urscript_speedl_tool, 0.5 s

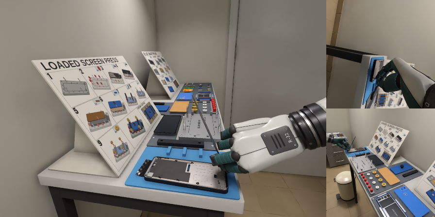R 110 212 295, -38 59 72, -89 0 -46, 0, tips 13 41 124, 22 51 125, 6 53 125, -10 43 56, -22 42 51. Base. Camera 240, -2 31 95, 100 6 0

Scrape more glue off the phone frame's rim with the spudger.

speedl(in_tool([0.022, 0.035, -0.030, 0.08, 0.00, 0.05]), a=5)
rq_move(255)
set_thumb([0.000, 0.000, 0.000])
set_index([0.000, 0.000, 0.000])
set_middle([0.000, 0.000, 0.000])
set_ring([0.000, 0.000, 0.000])
set_little([0.000, 0.000, 0.000])
set_base([0.000, 0.000, 0.000])
